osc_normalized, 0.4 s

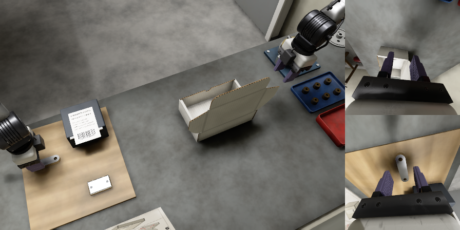R 246 -584 65, -1 0 -100, -100 6 1, 50. L 334 212 160, 0 -18 -98, 100 -1 0, 40. Base. Camera 715 -377 866, -46 24 -85, 43 90 2

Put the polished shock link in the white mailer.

[0.006, 0.031, -0.064, 0.001, 0.000, 0.013, -0.06, 0.000, 0.000, 0.000, 0.000, 0.000, 0.000, 0.15, 0.000, 0.000, 0.000]
